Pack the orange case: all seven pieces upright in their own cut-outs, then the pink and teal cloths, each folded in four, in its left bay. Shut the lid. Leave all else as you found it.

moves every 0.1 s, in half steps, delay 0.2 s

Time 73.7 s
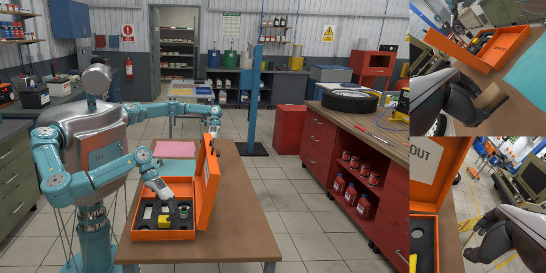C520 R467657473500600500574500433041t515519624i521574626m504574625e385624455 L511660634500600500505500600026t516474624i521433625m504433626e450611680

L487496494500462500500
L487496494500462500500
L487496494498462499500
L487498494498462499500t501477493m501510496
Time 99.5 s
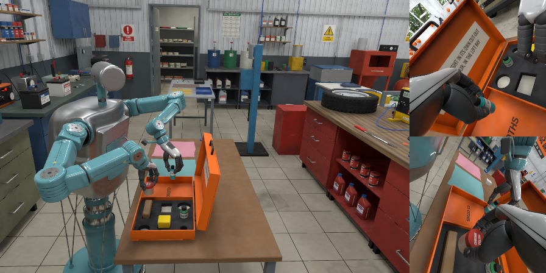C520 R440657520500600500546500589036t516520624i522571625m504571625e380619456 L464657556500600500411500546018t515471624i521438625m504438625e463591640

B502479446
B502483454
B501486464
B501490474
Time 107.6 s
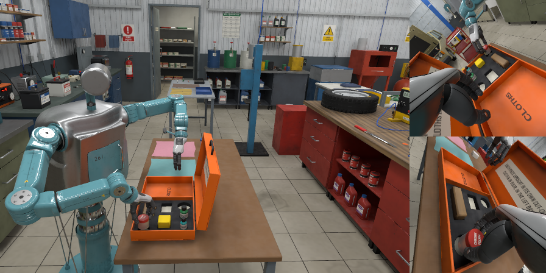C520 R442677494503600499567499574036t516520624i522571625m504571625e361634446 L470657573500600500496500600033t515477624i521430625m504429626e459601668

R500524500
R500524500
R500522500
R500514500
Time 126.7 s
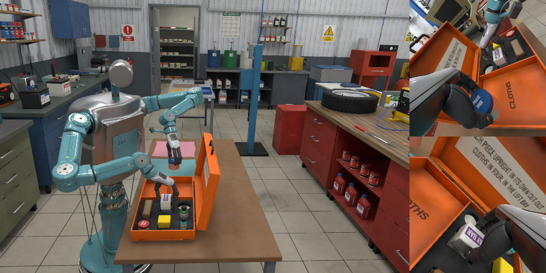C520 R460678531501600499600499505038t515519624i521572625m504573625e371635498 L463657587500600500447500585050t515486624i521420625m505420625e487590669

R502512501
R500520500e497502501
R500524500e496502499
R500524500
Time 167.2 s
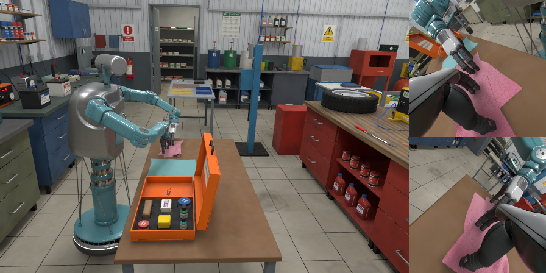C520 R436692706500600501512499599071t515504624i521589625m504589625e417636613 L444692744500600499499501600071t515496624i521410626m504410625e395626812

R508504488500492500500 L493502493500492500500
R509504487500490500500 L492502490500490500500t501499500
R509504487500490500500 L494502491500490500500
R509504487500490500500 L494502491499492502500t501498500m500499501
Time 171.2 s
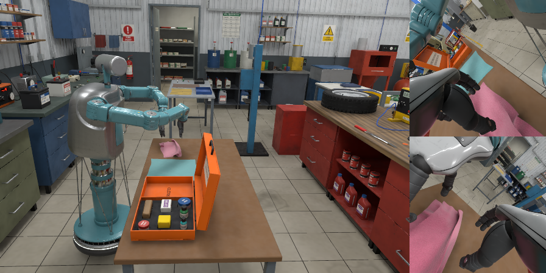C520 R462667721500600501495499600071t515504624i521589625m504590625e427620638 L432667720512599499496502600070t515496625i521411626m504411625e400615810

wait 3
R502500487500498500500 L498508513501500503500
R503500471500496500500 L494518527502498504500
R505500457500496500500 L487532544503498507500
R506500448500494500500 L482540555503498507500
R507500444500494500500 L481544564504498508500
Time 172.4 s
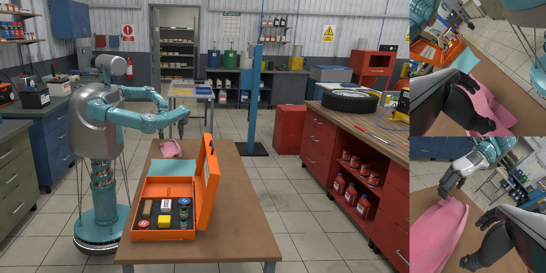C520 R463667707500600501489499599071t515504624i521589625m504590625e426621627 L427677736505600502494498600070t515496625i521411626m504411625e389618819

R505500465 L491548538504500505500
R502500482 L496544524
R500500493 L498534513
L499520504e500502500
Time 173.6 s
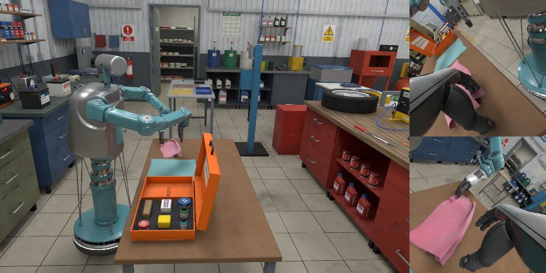C520 R464667696499600501485499599071t515504624i521589625m504590625e424621620 L426692753500600505493495600072t515496625i521410626m504408625e380620824

L531476461496496499500
L542488446493494500500m500499500
L548502441493492500500m500499500
L550510447494492498500
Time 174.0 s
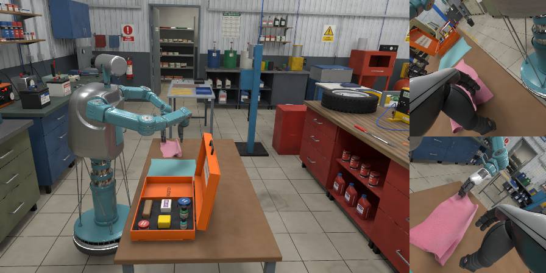C520 R464667696500600501485499599071t515504624i521589625m504590625e424621620 L430687750500600504491496599070t515496624i521410626m504412626e383620822

L553510461e544510464
L552508480497498498500e536506469
L551506493498498499500e526506476
L548506501e523508477
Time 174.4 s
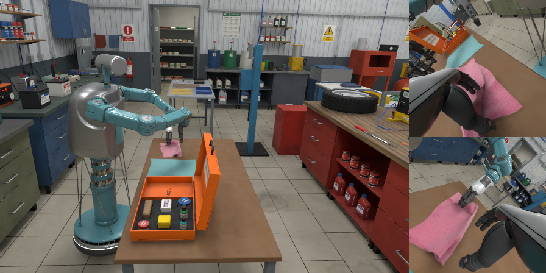C520 R465667696500600501485499599071t515504624i521589625m504590625e424621620 L441689739500600499486501599071t515496624i521410626m504411626e395623813

L545506504e522506479
L543506505
L542508507
L540508508
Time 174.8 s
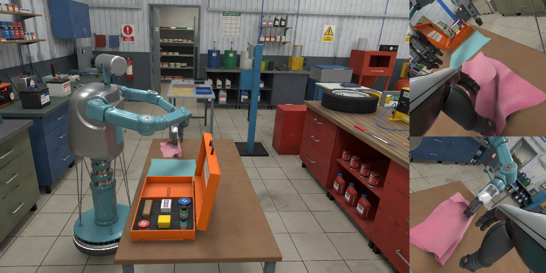C520 R464667696499600501485499599071t515504624i521589625m504590625e424621620 L451690739500600499485501599071t515496624i521410626m504411626e399625808

L539504507
L534486506
L527468506
L511450505
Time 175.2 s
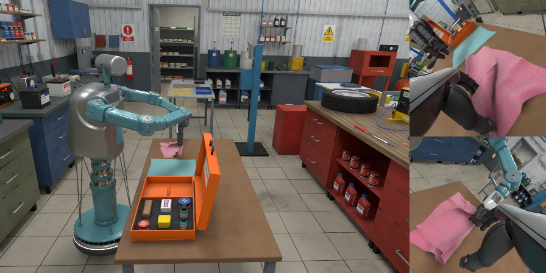C520 R465667696500600501485499599071t515504624i521589625m504590625e424621620 L460691740500600499485501599071t515496624i521410626m504411626e403626804

R501500503 L492438502499500497500
R498500513 L462440491502500494500e478464536
R495500528 L434452479501500491500e468464544
R495500547 L413466472500500490500
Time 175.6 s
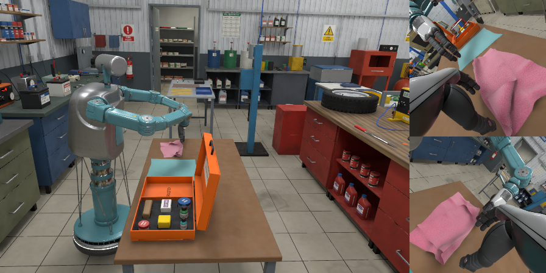C520 R465667697499600501485499599071t515504624i521589625m504590625e424621620 L461682741501600499485501599071t515496624i521410626m504411626e403622805

R493500560 L409472467500500490500
R493500568 L416474453501500491500
R494500566 L429474437500500493500
R494500554 L449478422
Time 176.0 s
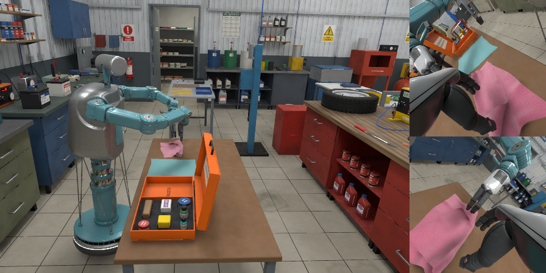C520 R463667706499600501485499599071t515504624i521589625m504590625e426621627 L446673735509600500485502599071t515496624i521410626m504411626e395616814

R496500538 L467482417
R499500519 L482486427500500500500e544492457
L490488447
R497500501 L494494474
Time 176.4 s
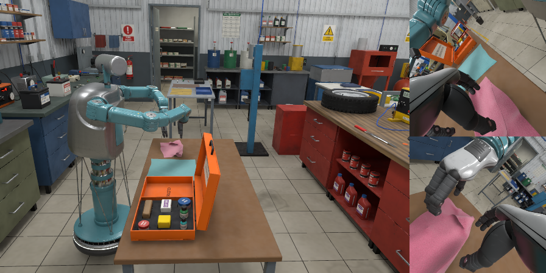C520 R462667717499600501485499599071t515504624i521589625m504590625e426621637 L434668720512599500485502599071t515496624i521410626m504411626e400615811

hold
R500500500 L500500500
hold
hold
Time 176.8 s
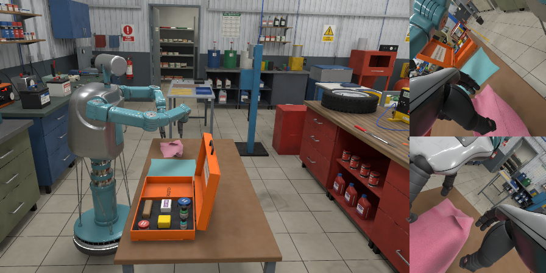C520 R462667718499600501485499599071t515504624i521589625m504590625e426621637 L433667713512599500485502599071t515496624i521410626m504411626e404614806

R500504486500502500500 L503504514501494503500
R499510470500508500500e498504460 L507506532501488506500
R498518450500514500500e497504437 L511510551504480508500
R496522439500518500500 L514512565505476511500
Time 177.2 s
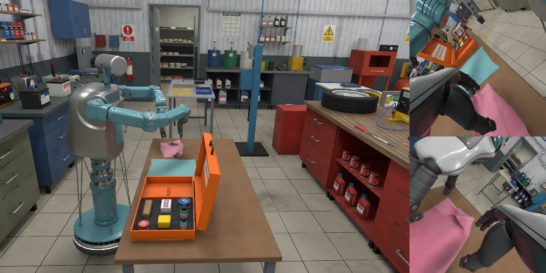C520 R462667716500600501487499599071t515504624i521589625m504590625e426621636 L433667715511599500482502598071t515496624i521410626m504411626e403614807

R486530439500518500500 L515514571505472513500
R473536448500516500500 L516514569505470513500
R458540469 L520516562507472512500
R450542492502504501500 L525518549508472510500
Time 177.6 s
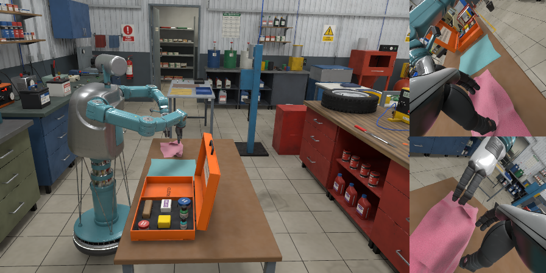C520 R459674703500600501500499600071t515504624i521589625m504590625e423624618 L436670731501600505462495592071t515496624i521410626m504411626e395614815

R442544507 L531518529509472511500
R444544511 L539520510512472511500e529494476
R458544508 L545520494513472509500
R473546504 L547522488513472509500
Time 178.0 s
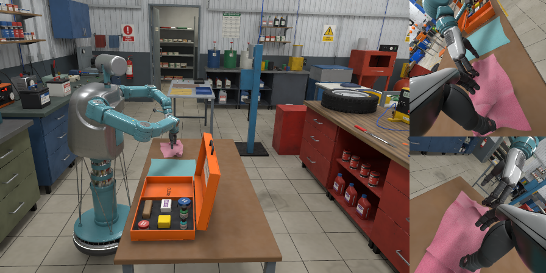C520 R449682702500600502502498600071t515504624i521589625m504590625e421628613 L441674738492599510447487584071t515496624i521410626m504411626e395614815

R486542503 L544530489512474508500
R494536501e499510504 L538536490510478507500
R500520500e502502504 L523546494507486505500
Re502500501 L507550500
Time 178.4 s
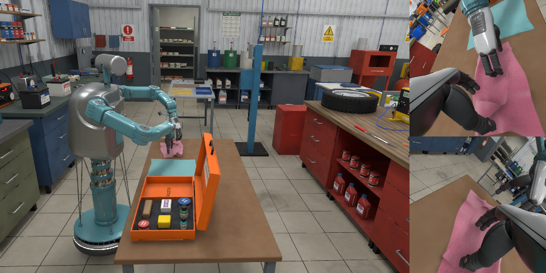C520 R444692703500600502502498600071t515504624i521589625m504590625e419633613 L451680736482597517432475569071t515496624i521410626m504411626e405615805

Rt500501500 L492538512501498498500
R500504500500500500500 L478520521
L472506527
L469502527
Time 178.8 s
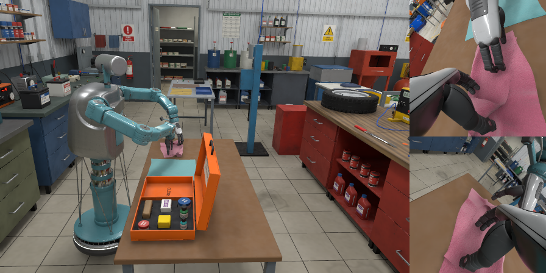C520 R444692703500600501502499600071t515504624i521589625m504590625e419632613 L451688737481596518430474566071t515496624i521410626m504411626e405618803

L469500527
Rt501502500 L468500529
L468500529
Rt501502501 L469502527
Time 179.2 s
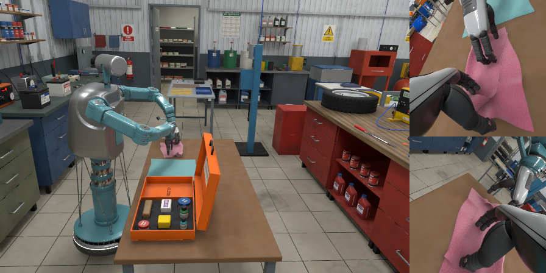C520 R444692704500600501502499600071t515503624i521589625m504590625e419632614 L444688743482597518430474566071t515496624i521410626m504411626e400618810

L471502529
L471500529e471488524
L471500529
Rt500501500i500499500 L471500529
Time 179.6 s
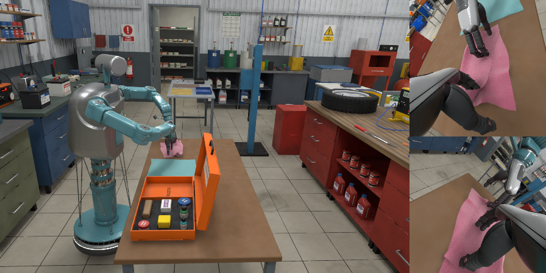C520 R444692703500600501502499600071t515504625i521589625m504590625e419632614 L438688749482597518430474566071t515496624i521410626m504411626e393618816

Rt500504500i500496500m500498500 L468500529
Rt500509500i500493500m500496500 L469500527
Rt501512500i500492500m500495500 L469500527
Rt500510500i500495500 L471500529
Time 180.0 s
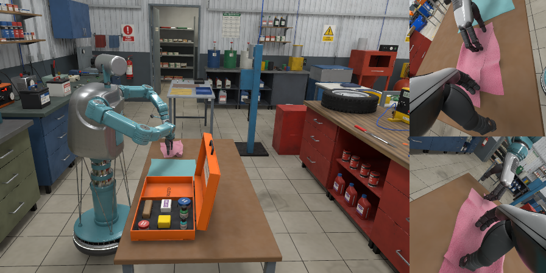C520 R444692703500600501502499600068t515504625i521586625m504588625e419632614 L430688756482597518430474566071t515496624i521410626m504411626e384616822

Rt500507500m500497500 L471496529
Rm500497500 L470488526
Rt500504500 L477470520
Rt500503500 L485456512497502501500
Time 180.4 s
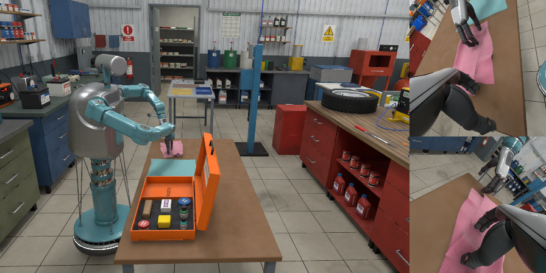C520 R444692703500600501502499600060t515508625i521581625m504585625e419632614 L425687761482597518430474566071t515496624i521410626m504411626e378615825

L500456500495508497500
Ri500501500 L515462488492514494500
Rt500502500 L525472481488516492500
L529478476487518491500
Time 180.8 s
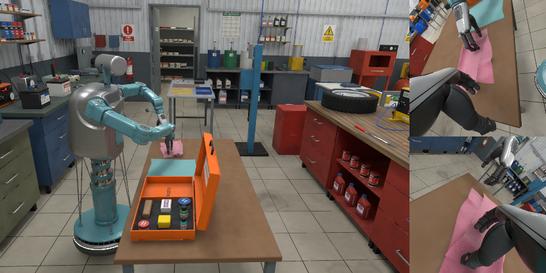C520 R444692703500600501502499600060t515508625i521581625m504583625e419632614 L423678762485598516433478571071t515496624i521410626m504411626e372612828

L529482476488518489500
L530482477488518489500
L530484477487518491500
L529484476488518492500
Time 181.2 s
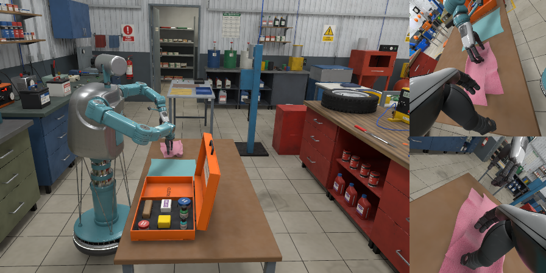C520 R444692703500600501502499600060t515507624i521582625m504583625e419632614 L429674757492599509441488580071t515496624i521410626m504411626e374611828

L525486478491516492500
L520488485491512492500
L513492492
L505496496498502499500
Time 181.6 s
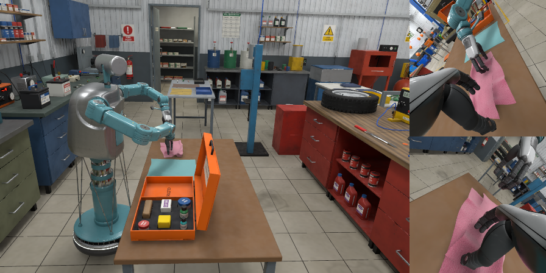C520 R444692703500600501502499600060t515507624i521582625m504583625e419632614 L435671752499600502451498587071t515496624i521410626m504411626e377612826

hold
hold
hold
L505508496500504500500t500495500i500505500m500506500
Rt500502500 L508516488500508500500t500489500i500510500m500511500e518500491
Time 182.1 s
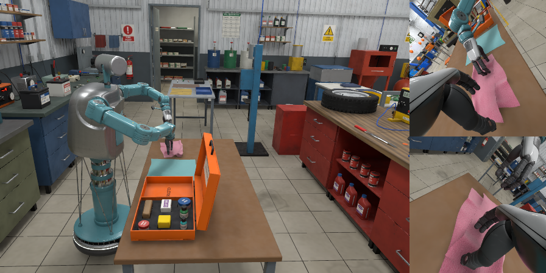C520 R444692703500600501502499600060t515507624i521582625m504583625e419632614 L436670751500600500452500588071t515496624i521410626m504411626e378612826

L508520484499512502500t500488500i500511500m500512500
L511518483500512500500t500489500i500510500m500505500
L511520483498512499500t500497500i500505500m500505500
L512520482498512499500t500498500i500503500
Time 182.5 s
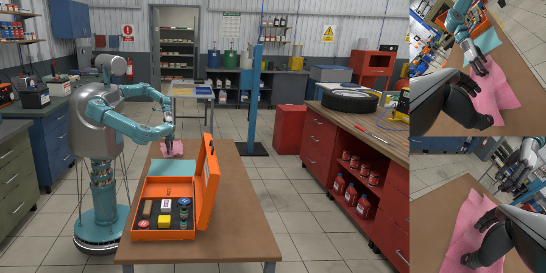C520 R444692703500600501502499600060t515507624i521582625m504583625e419632614 L437673749500600500458500591050t515486625i521420626m504421626e381612824

L512518482500512500500i500502500m500502500
L511518483500512500500t500494499i500506499m500503499
L511518483500512500500t500499500i500501500m500501500
L510520482500512500500t500499500i500499500
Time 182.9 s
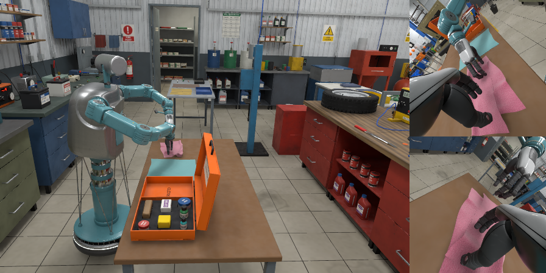C520 R444692703500600501502499600060t515507624i521582625m504583625e419632614 L440678745500600500467501594042t515482624i521426625m504424626e387615820

L511520481500512500500m500499500
L512520482498512499500
L513522485498512499500
L509526487500510500500
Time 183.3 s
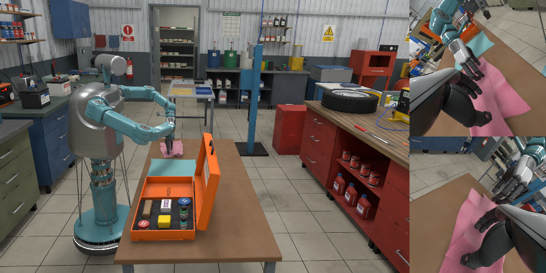C520 R444692703500600501502499600060t515507624i521582625m504583625e419632614 L442681741500600499475501597041t515481624i521425625m504425625e391617818

L507530490500508500500
L505534493
L502534497
L501530498e507506493
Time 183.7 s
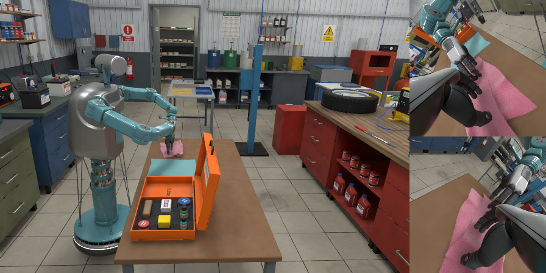C520 R444692703500600501502499600060t515507624i521582625m504583625e419632614 L444687739500600499481501598042t515481624i521425625m504425625e394621814

L500520500e505502496
hold
hold
hold
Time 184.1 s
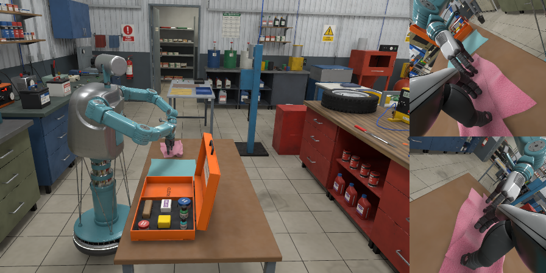C520 R444692703500600501502499600060t515507624i521582625m504583625e419632614 L444692738500600499481501598042t516482624i521425625m504425625e395623813

R501504498 L498504499
R501504496500498500500 L498504496500498500500t499500500
R501504491500494500500 L496504492500496500500
R501504488502494501500 L492504490500494500500
R502504487502494501500t500501500 L492502487499494502500
R503504485500492500500i500499500m500499500 L490502486499494502500t502498500
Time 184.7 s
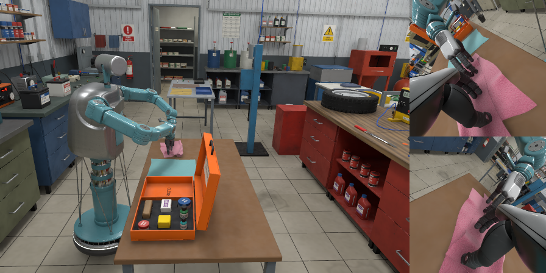C520 R444692703500600501500499600059t515509624i521582625m504583625e419632613 L443692738501600499480501598043t514483624i521425625m504425625e396622813

R503504485500492500500t499499500m500498500 L490502486500492500500
R502504487500492500500t499499500i500498500 L489502488500492500500t503498500
R502504487500492500500 L492502487497492501500t503498500
R503504485500494500500t499499500i500498500m500499500 L492502487497494501500t503498500i501499500
